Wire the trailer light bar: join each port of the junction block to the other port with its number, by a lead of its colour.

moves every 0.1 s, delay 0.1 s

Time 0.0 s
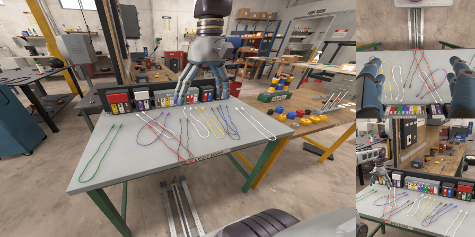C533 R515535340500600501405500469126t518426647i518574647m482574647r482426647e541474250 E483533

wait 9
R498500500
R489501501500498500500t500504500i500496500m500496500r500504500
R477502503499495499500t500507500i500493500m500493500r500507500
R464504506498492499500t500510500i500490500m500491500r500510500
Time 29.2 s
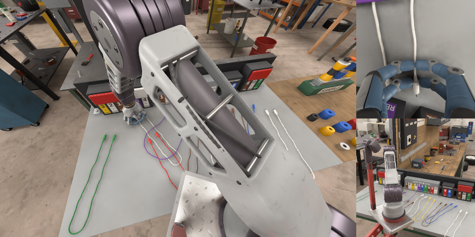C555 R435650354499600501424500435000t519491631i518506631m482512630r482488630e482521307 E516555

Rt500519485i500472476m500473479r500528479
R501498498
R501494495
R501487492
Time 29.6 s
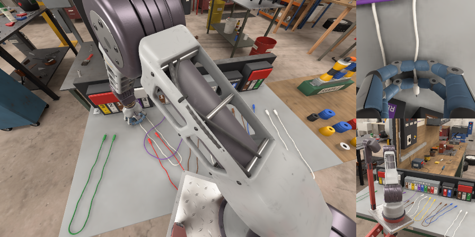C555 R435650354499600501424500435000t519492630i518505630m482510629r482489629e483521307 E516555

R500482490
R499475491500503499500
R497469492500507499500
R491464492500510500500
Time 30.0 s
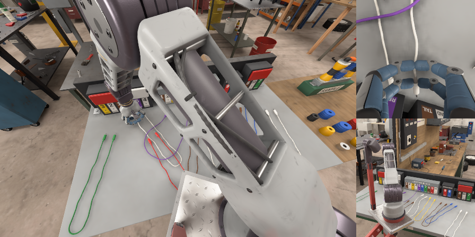C555 R435640350499600502421500439000t519493630i518505630m482510629r482489629e485513302 E516555

R483463490500513500500
R471469487500515500500
R459480484501516500500
R453496483500516500500
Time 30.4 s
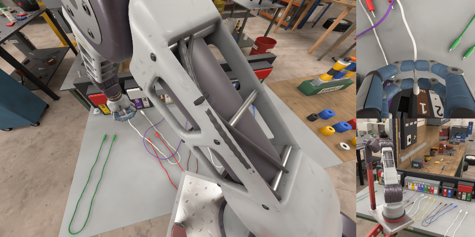C555 R427628345499600502412500453000t519492630i518505630m482510629r482489629e484509297 E516555

R452509484500515500500
R460520490500514500500
R472527495500513500500
R484528500500510500500
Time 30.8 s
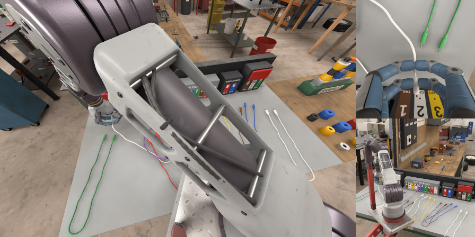C555 R408634340500600502403501475000t519492630i518505630m482510629r482489629e472520294 E516555

R491524502
R496516503501502501500
R499508502
hold
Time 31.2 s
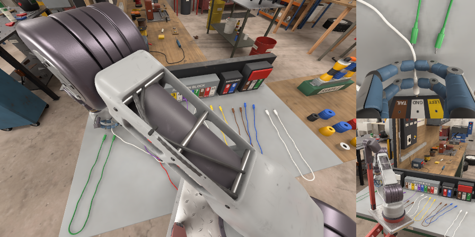C555 R405641340500600503402500480000t519492630i518505630m482510629r482489629e470526295 E516555

hold
R498499509499501500500
R496499517
R495500523499501499500
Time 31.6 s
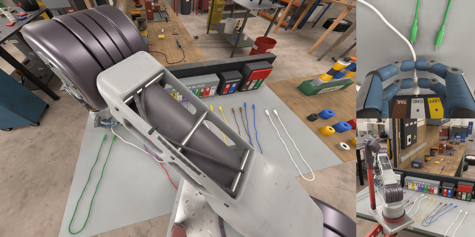C555 R405641344500600502402500481000t519492630i518505630m482510629r482489629e469528297 E516555

R494499521499501499500
R495500518
R497499514
R498500510
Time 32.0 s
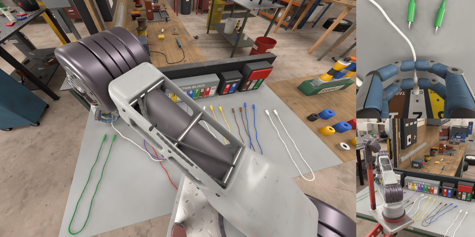C555 R403641350501600501402501482000t519492630i518505630m482510629r482489629e469533300 E516555

R498500507
R499500505
R499500505
R499500505
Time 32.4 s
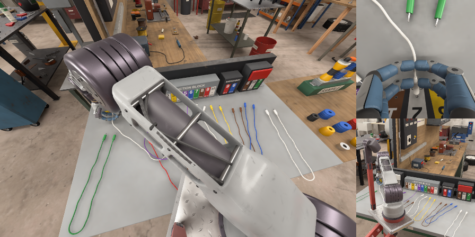C555 R402641354501600501402501482000t519492630i518505630m482510629r482489629e469536302 E516555

R499500505t500519485m500474480
R499499504
hold
hold
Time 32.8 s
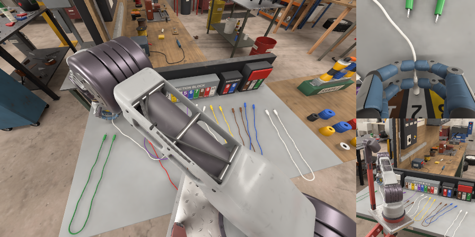C555 R402641355501600501402501482000t519493630i518505630m482510629r482489629e469538302 E516555

hold
R499500503502500501500
R499500506503500501500
R499499507504500501500
R498499508504500501500
